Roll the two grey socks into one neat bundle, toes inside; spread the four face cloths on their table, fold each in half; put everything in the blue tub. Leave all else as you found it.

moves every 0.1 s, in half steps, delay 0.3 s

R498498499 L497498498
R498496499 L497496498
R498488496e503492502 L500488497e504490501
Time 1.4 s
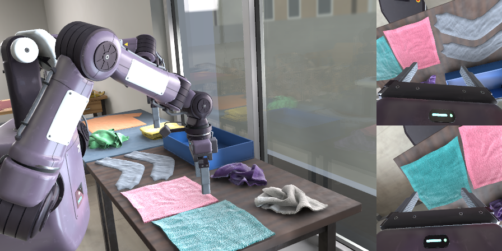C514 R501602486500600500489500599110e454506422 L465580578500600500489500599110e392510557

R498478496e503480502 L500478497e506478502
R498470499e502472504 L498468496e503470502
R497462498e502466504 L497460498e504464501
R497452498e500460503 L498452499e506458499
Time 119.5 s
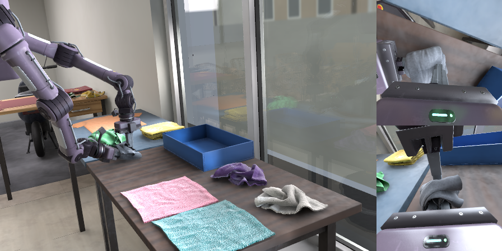C514 R422630650570538560564503423005e385552554 L426625653500600500576500566000e364517669

L490524493
L489522492
L487516491
hold
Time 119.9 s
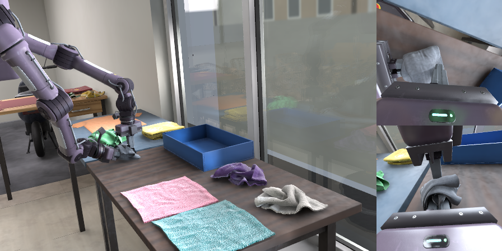C514 R422631650570539560564503423005e385552554 L427628654501600500575499566000e364519666

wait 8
R506488505504500495510
R506488505504500495508
hold
hold
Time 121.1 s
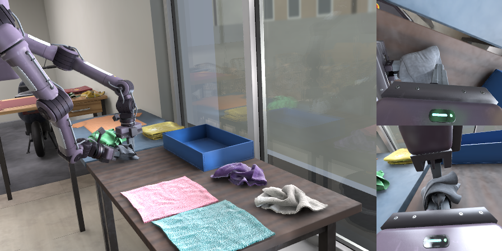C514 R421631650570539560564503423005e386552554 L427631654501600501575499566000e364520664

hold
L490506490
hold
hold
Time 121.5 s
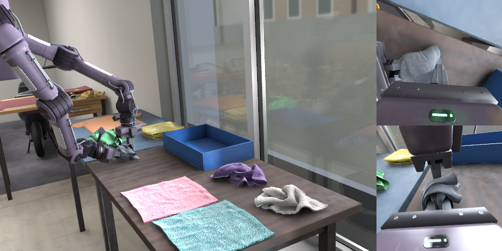C514 R422630650570539560564503423013e385552554 L427631654501600501575499566000e364520664

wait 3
R502488501
R498488499 L490506490
R495488496
R494488495 L490506493
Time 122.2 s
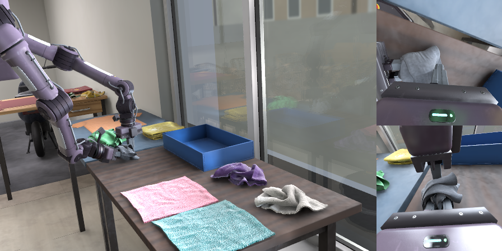C514 R422630650570539560564502424012e385552554 L427631654501600501575499566000e365520664

R493490493e508496499 L492506494
R493492493e508496499
R493494493e502498497
R490496493 L497500498
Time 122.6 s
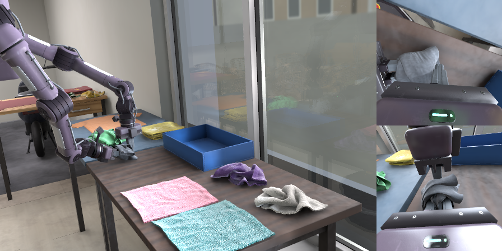C514 R420629649570538560564503423013e386552553 L426632654500600500576500565000e364521664

R492496494500500500500
R496498495
hold
hold
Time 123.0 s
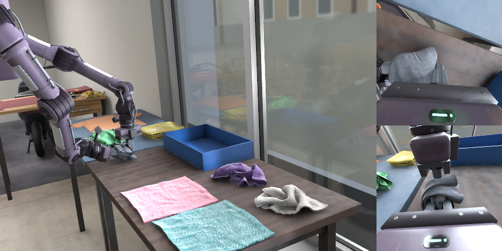C514 R419628648570537561564503423013e387551552 L426632653500600500576500565000e365521663

hold
hold
R497498500
L496496499
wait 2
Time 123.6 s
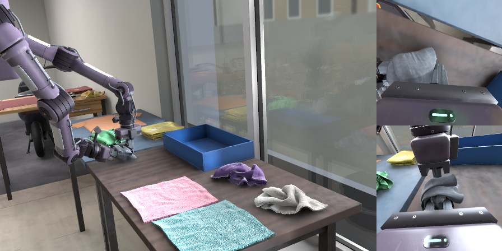C514 R419628647570538560564503423013e387551551 L426632653500600500576500566000e365521663

hold
hold
R498500499 L497482498
L497468498
R498500499 L497466500
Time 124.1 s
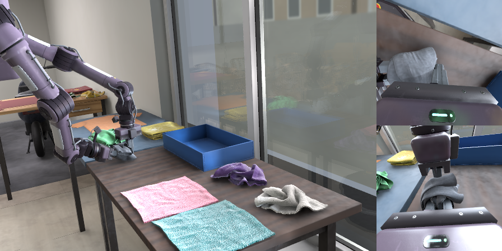C514 R418628647570538560564503423013e387551552 L426632653500600500576500566000e364521663

R498502499 L496470499e506480512
R498502499 L497478498e506484505
R498500499 L497486498
R498502499 L494494495
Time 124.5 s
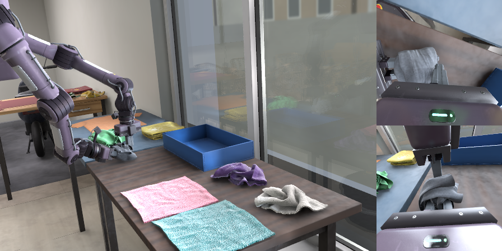C514 R418629647570537560564503423013e387552552 L426627653500600500576500566000e364519667

R498502499 L490496490
R498502499 L488498489
L487498491
L491500496
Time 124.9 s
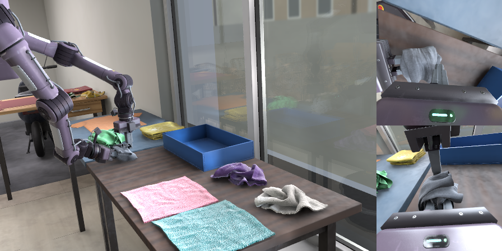C514 R418629647570537560564503423013e386552552 L425624653500600500576500566000e364516670

L495502496
L497506498
L497510498
L498512499
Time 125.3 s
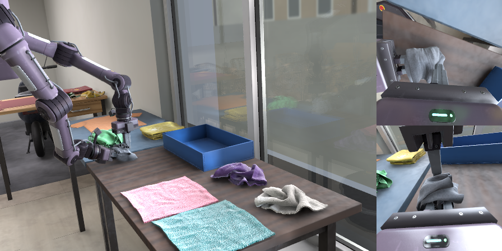C514 R418630647570537561564503423013e385552553 L423624651500600500576500566000e363517671

L498514499
L498518499
R498498499 L497520498
L497524498
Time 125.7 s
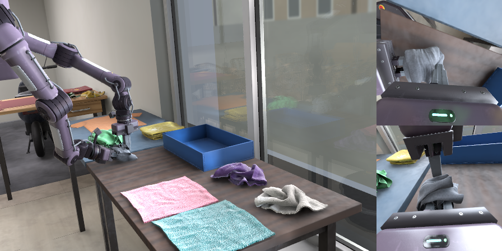C514 R418630647570538560564503423013e385552553 L423627651500600500576500566000e363518670

L497524498
L495514496
hold
L494502498
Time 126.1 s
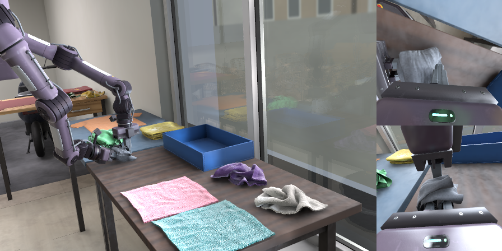C514 R418630647570538560564503423013e385552553 L423630651500600500576500566000e363520666

hold
hold
L495504496
L494506495
R500496497 L494506495
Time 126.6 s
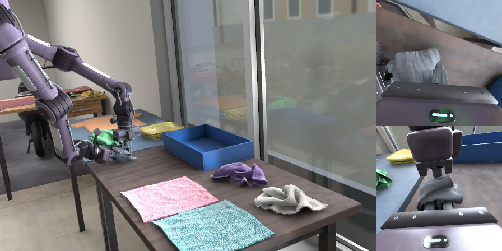C514 R418630647570538560564503423013e385552553 L424633652500600500575500566000e364521665

R498494496
R495494496501500498497 L492504497
R492494494501500498496
R487494491503500500490
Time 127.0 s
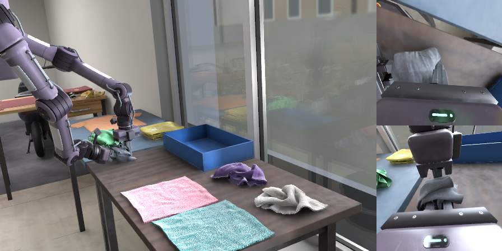C514 R418630647570538560564503423013e385552552 L424633651500600500575500566000e364521664

R487494488
R483494485500500500500
R483494485498500499507
R488496489
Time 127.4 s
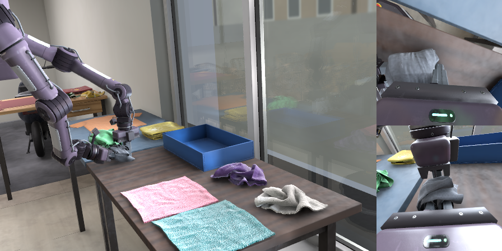C514 R416629646570537561564504423008e386552551 L423634651500600500576500566000e364522664

R496498495500500500500
R498498499
hold
hold
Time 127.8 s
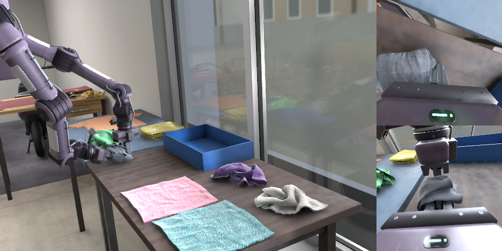C514 R414628643570537561564503424013e386552549 L423634651500600500576500566000e363522664

hold
L502478501500500500510
L503460502
L502454504
L500456503500500500515
L499462502
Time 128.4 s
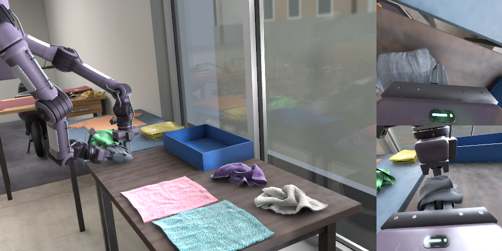C514 R414628643570537561564503424013e386552549 L423634651500600500576500565000e364521665

L498466499500500500510
L498470499
L498476499500500500515
L495482496496502505500
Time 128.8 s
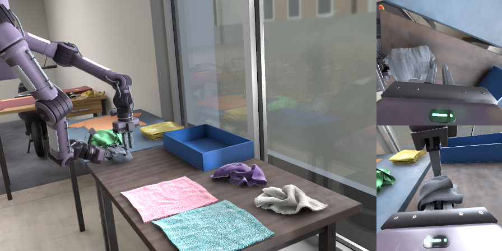C514 R414628644570537561564503424013e386552549 L424623652500600500576500565015e363516671

L494486495492500511516
L491486491489500515500
L488486486489500512516
L485488484489500512500
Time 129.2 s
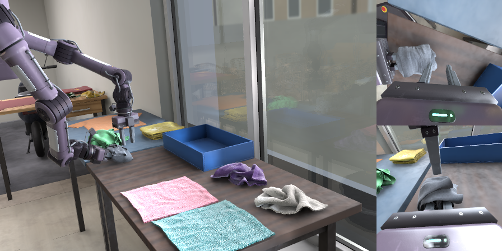C514 R414628643570537561564503424013e386552549 L424619652500600499576501565035e363514673

L482488484491500513516
L480488483491500513500
L480490483489500512516e518492476
L480494483488500513500e518490469
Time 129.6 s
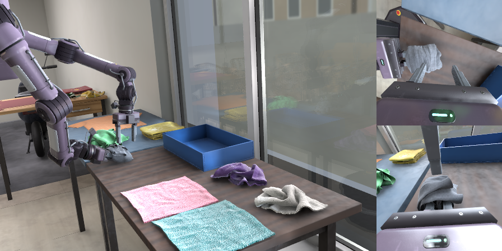C514 R414628643570537561564503424013e386552549 L422616650489599490575515565065e365513669

L482494484489500515516
L481496486489500515500
L484496488490500510500
L489500492e512504469
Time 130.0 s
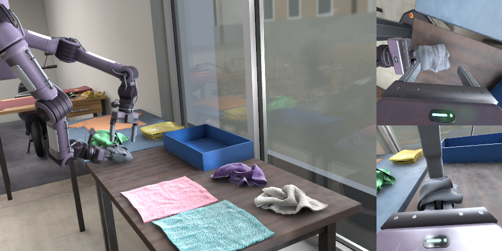C514 R414628644570537561564503424013e386552549 L419614646479596482573528563095e368512665

L487506493499500502500e505500486
L488512496e501504488
L489514495e502510484
L491510496e501508486
